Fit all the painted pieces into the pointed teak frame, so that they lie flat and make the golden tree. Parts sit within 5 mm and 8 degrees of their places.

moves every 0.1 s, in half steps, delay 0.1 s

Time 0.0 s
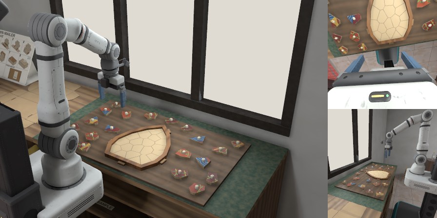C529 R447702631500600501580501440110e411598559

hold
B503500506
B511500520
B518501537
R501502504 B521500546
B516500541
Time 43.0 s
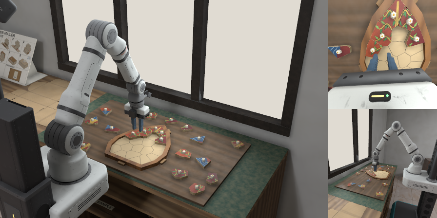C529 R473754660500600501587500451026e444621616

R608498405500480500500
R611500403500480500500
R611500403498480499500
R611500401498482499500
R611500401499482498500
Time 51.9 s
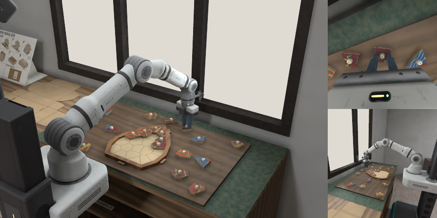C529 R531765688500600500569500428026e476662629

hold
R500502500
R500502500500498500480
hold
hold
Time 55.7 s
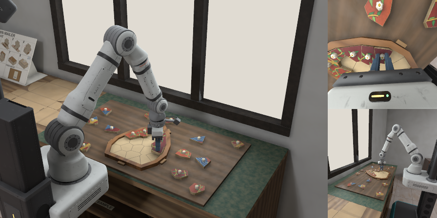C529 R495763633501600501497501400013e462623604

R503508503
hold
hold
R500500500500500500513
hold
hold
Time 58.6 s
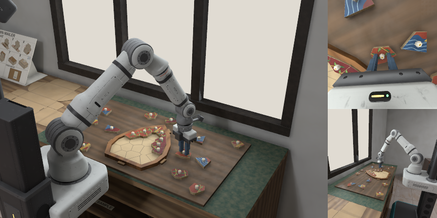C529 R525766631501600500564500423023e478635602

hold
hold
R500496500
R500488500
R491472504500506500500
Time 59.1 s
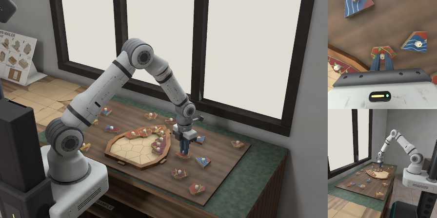C529 R525766631501600500564500423013e478635602

R475450508500518500500
R450436516500534500500
R421436526500556500500
R393452536500574500500
R375474541500588500500
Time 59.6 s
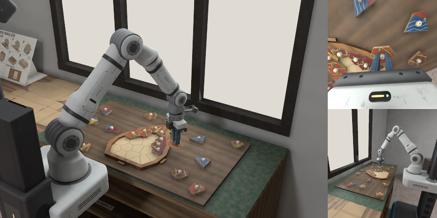C529 R513753636501600501538500408013e468625600

R366490543499594502500
R364498544499596502500
R364500544501596502500
R364500544502596501500
R368504544502592501500
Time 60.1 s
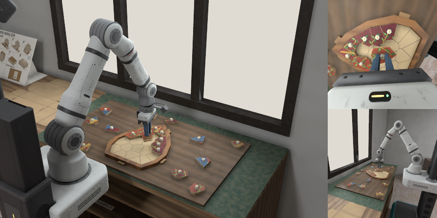C529 R480751647500600500459500409013e450617606

R375512541502586501500
R396524534502574501500
R425536524501554502500
R455538515499534502500
R480528507
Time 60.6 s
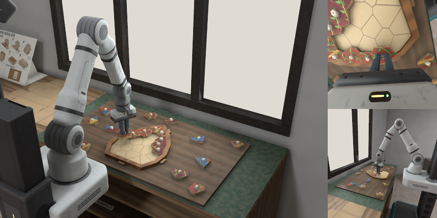C529 R454756655500600501414500449013e436617614

R493514502
hold
hold
R500500500
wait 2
R500504500
R500508500502502501500
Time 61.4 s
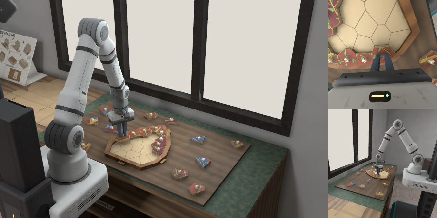C529 R453759656500600500412500453013e436619617

R500512500
R500512500
R500512500
R500512500
R498512499
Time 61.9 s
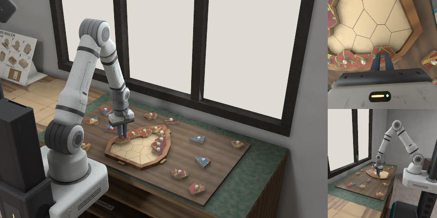C529 R453762656500600501412500453013e437621619

R498510501
R499510504
R499506504
R500500500
hold
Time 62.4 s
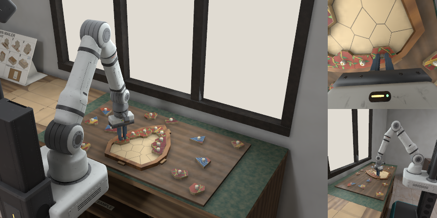C529 R452764656500600501412500453013e437622620

hold
hold
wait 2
R500500500500500500513
hold
hold
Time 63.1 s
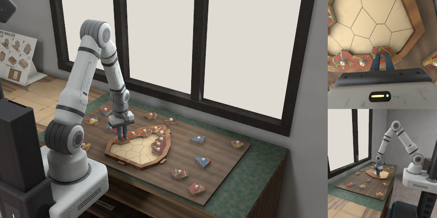C529 R452764656500600501412500453020e437622620

hold
R500498500
R502490501
R502480501
R507462504501498498500
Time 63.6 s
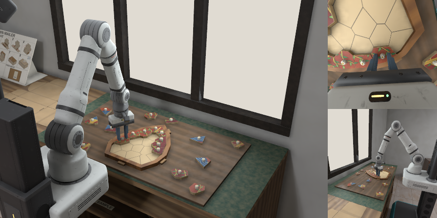C529 R453763656500600501412500453026e437622620

R517450513
R541456534500496500500
R564476554500494500500
R586494573498492499500
R600500584500490500500
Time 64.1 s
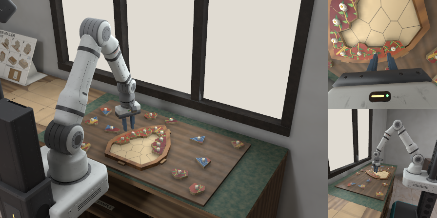C529 R462754664500600501413501450026e438619616

R609500589500488500500
R610502591500488500500
R610502591500488500500
R608502591500488500500
R607504588501490498500
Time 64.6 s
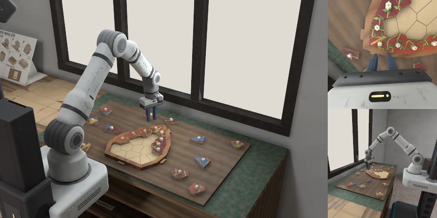C529 R490754686499600500419500442026e452634626

R600510584501490498500
R581524569502492499500
R561538551502494499500
R535546530502496499500
R515548514
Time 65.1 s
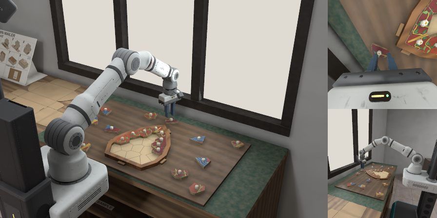C529 R511759704500600501423500436026e463657636

R503536503
R500520500500500500500
hold
hold
hold
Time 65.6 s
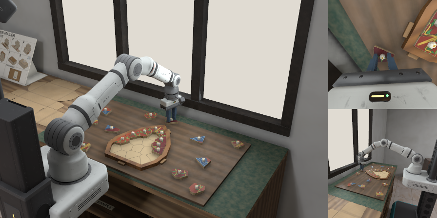C529 R512766705500600501424500435026e465664638

hold
hold
R500500500500500500480
hold
hold
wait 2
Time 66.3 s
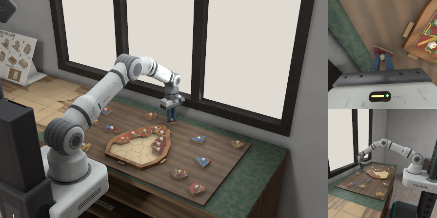C529 R512766705500600501424500435014e465664638

hold
R500494500
R499486498
R497466487500506500500
R492444469500514500500
R483434438500528500500
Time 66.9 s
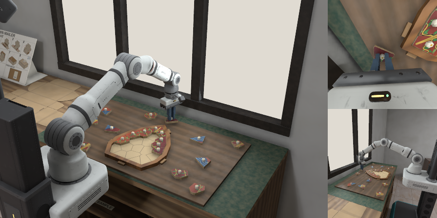C529 R511763704500600501423500436013e465661637

R474442404500544500500
R466460377500556500500
R464480362500562500500
R461494357498564501500
R460498355498564501500
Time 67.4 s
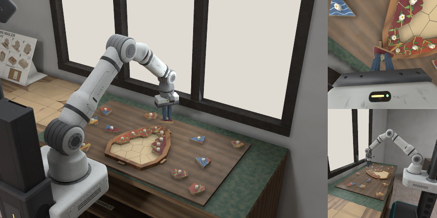C529 R505751680501600502405501470013e460636622

R460498355498564501500
R460498355500566500500
R463502360500564500500
R463510366498560499500
R468522386498550501500
